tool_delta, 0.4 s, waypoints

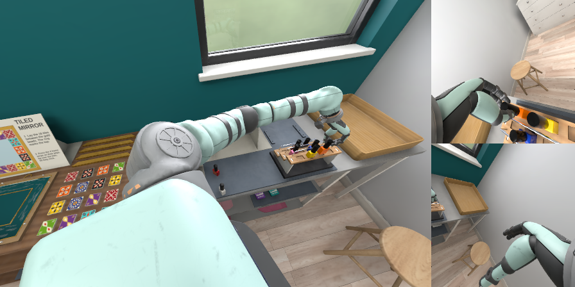R 505 116 -17, 0 100 0, 86 0 50, 81, tips 13 -10 103, 18 89 104, 3 90 105. L 439 469 382, 0 100 3, -92 -1 38, 11, tips 13 -27 105, 19 -51 105, 3 -50 105. Base. Head 60 48. Camera 673, -4 76 64, 100 6 0

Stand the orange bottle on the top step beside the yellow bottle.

R500500500500500500500 L500500514500497501489t501487496i499508497m500504498 B500500500 E499500
